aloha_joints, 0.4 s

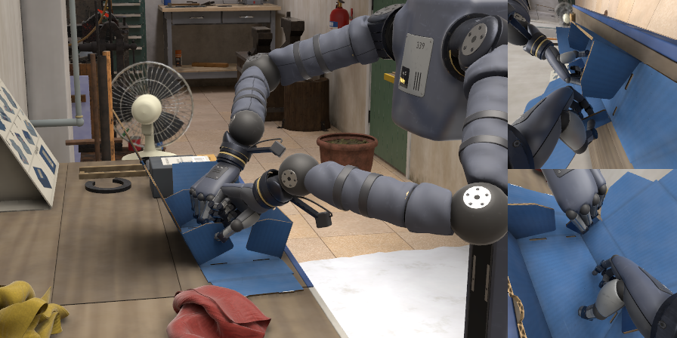R joints 68 34 -95 105 39 -51 51, 508 -36 837, 1 0 -100, 82 57 1, 47, tips 14 4 125, 15 89 126, 6 44 72, -10 41 64, -21 40 58. L joints 28 43 -48 110 49 -38 -59, 543 107 871, 73 -3 -69, 2 100 -3, 0, tips 14 -36 107, 20 -50 107, 7 -47 62, -10 -43 56, -22 -42 51. Torso joints 708. Base. Camera 818 1547 1372, -23 -94 -24, -97 24 0
[0.493, 0.745, -0.833, 1.915, 0.855, -0.667, -1.024, 0.00, 0.014, -0.036, 0.107, 0.020, -0.050, 0.107, 0.007, -0.047, 0.062, -0.010, -0.043, 0.056, -0.022, -0.042, 0.051, 1.182, 0.595, -1.656, 1.825, 0.676, -0.897, 0.898, 0.49, 0.014, 0.004, 0.125, 0.015, 0.089, 0.126, 0.006, 0.044, 0.072, -0.010, 0.041, 0.064, -0.021, 0.040, 0.058, 0.708, 0.000, 0.000, 0.000]

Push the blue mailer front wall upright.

[0.419, 0.725, -0.803, 1.942, 0.731, -0.688, -0.919, 0.00, 0.022, -0.064, 0.084, 0.025, -0.027, 0.084, 0.007, -0.045, 0.063, -0.010, -0.042, 0.056, -0.022, -0.042, 0.051, 1.161, 0.587, -1.672, 1.792, 0.669, -0.883, 0.893, 0.51, 0.015, 0.003, 0.125, 0.015, 0.091, 0.126, 0.006, 0.044, 0.073, -0.010, 0.041, 0.064, -0.021, 0.040, 0.058, 0.706, 0.000, 0.000, 0.000]
